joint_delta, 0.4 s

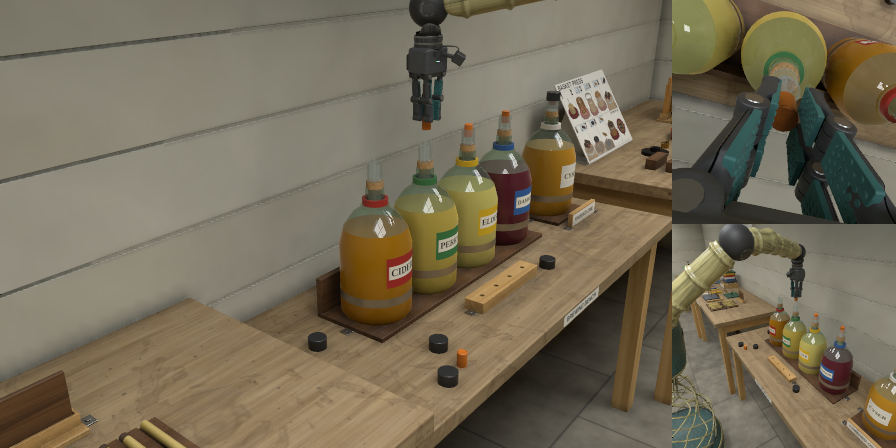R joints 133 18 45 76 -42 -79 32, 853 -90 442, 0 0 -100, -8 100 0, 17. Torso joints 563. Base. Camera -132 1107 770, 69 -63 -36, -68 -73 -3

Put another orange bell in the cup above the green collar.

R498499499499499504500495
